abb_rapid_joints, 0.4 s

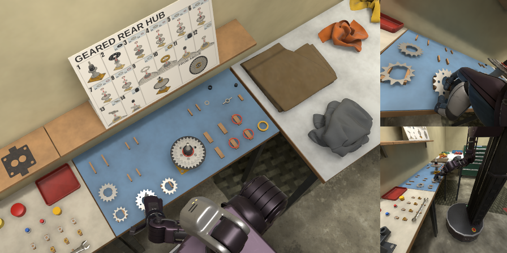R joints -6 -2 -45 94 -47 -76 91, 358 24 800, 19 12 -97, 79 -61 8, 7, tips 15 25 90, 15 52 90, 5 37 56, -8 34 50, -18 34 46. Torso joints 785. Base. Camera 14 114 2256, 30 -26 -92, -67 -74 -1
MoveAbsJ [-6.4,-2.0,-44.5,94.0,-46.7,-75.8,90.6], vmax, fine, tool0;
g_MoveTo 6.6;
Set_thumb [14.9,25.4,89.7];
Set_index [15.1,52.1,90.0];
Set_middle [5.0,37.0,56.4];
Set_ring [-7.9,34.1,50.5];
Set_little [-17.6,33.8,45.5];
Set_torso [784.8];
Set_base [0.0,0.0,0.0];

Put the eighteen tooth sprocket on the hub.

MoveAbsJ [-8.5,1.0,-44.7,100.3,-46.2,-72.8,82.9], vmax, fine, tool0;
g_MoveTo 3.7;
Set_thumb [14.1,27.5,88.6];
Set_index [15.4,50.8,90.1];
Set_middle [5.0,37.1,57.5];
Set_ring [-8.9,34.3,51.5];
Set_little [-17.6,34.0,46.6];
